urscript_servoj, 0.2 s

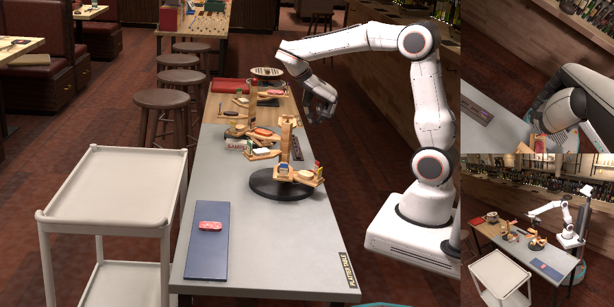R joints 5 12 98 -68 115 108, 503 -171 204, 11 -13 -99, -80 -60 -1, 0, tips 22 55 174, 23 77 176, 9 62 104, -14 57 92, -30 56 83. Torso joints 413. Base. Camera -88 1497 789, 45 -80 -39, -86 -51 5
servoj([0.0808, 0.2069, 1.7072, -1.1861, 2.0124, 1.8777])
rq_move(255)
set_thumb([0.022, 0.055, 0.174])
set_index([0.023, 0.077, 0.176])
set_middle([0.009, 0.062, 0.104])
set_ring([-0.014, 0.057, 0.092])
set_little([-0.030, 0.056, 0.083])
set_torso([0.413])
set_base([0.000, 0.000, 0.0000])

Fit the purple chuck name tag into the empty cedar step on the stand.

servoj([0.1693, 0.3727, 1.5509, -1.1680, 2.0276, 1.8191])
rq_move(246)
set_thumb([0.021, 0.047, 0.177])
set_index([0.022, 0.085, 0.178])
set_middle([0.009, 0.062, 0.105])
set_ring([-0.014, 0.057, 0.094])
set_little([-0.030, 0.055, 0.085])
set_base([0.000, 0.000, -0.0001])
